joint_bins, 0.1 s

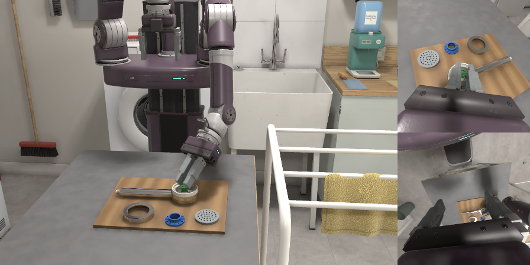R joints -46 10 -5 120 0 55 46, 284 40 336, 0 0 -100, 0 100 0, 94. L joints 8 36 63 63 131 40 17, 575 149 64, 70 -40 -60, -49 -87 0, 17. Torso joints 833. Base. Camera 1508 302 574, -92 -11 -37, -11 99 -1

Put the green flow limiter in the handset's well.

128 128 128 128 128 128 128 255 129 128 130 127 130 133 125 27 128 128 128 128
